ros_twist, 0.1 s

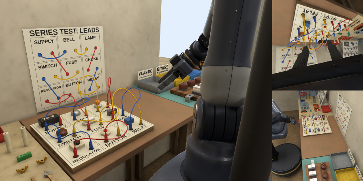R 337 -113 227, 55 45 -70, -64 77 -1, 50. Base. Camera -123 463 467, 67 -65 -34, -70 -72 0

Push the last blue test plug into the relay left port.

finished: true
